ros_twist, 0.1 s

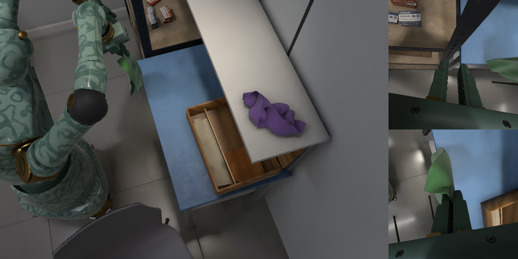R 523 7 238, 31 -3 -95, 94 -12 31, 3. L 546 208 203, 55 -24 -80, -34 -94 5, 14. Base. Camera 437 -703 1144, 18 35 -92, 89 -45 0

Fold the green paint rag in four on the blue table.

right_twist: {linear: {x: -0.027, y: 0.005, z: -0.013}, angular: {x: 0.02, y: 0.04, z: 0.04}}
right_gripper: {position: 0.001}
left_twist: {linear: {x: 0.000, y: 0.000, z: 0.000}, angular: {x: 0.00, y: 0.00, z: 0.00}}
left_gripper: {position: 0.014}
cmd_vel: {linear: {x: 0.000, y: 0.000}, angular: {z: 0.00}}
